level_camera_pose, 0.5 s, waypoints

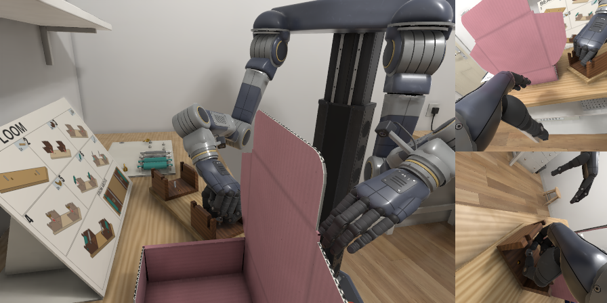R -8 355 515, -16 95 -26, 84 0 -54, 6, tips 18 32 107, 18 60 108, 6 45 63, -10 43 56, -22 42 51. L 210 284 395, -35 93 10, 82 25 52, 96, tips 15 12 123, 21 -106 124, 4 -106 125, -13 -107 122, -28 -104 102. Base. Camera 391, 1 34 94, 100 -3 0
R498589379484595474584500446006t500500500i500500500m500500500r500500500l500500500 L552571349465593510582525552096t500500500i500500500m500500500r500500500l500500500 B500500500

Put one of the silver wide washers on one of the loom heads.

R498589379484595474584500446010t500497500i499503500r500499500l501499501
